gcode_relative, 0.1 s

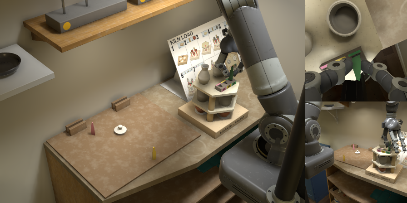R 458 -287 240, -1 -2 -100, -49 -87 2, 9, tips 0 -17 176, 30 99 175, 0 15 178, -30 99 175. Base. Camera -351 920 1163, 58 -55 -60, -69 -73 1

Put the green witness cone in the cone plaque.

G91 G1 X0.2 Y0.3 Z-3.9 A0.0 B0.0 C0.0 S0.0
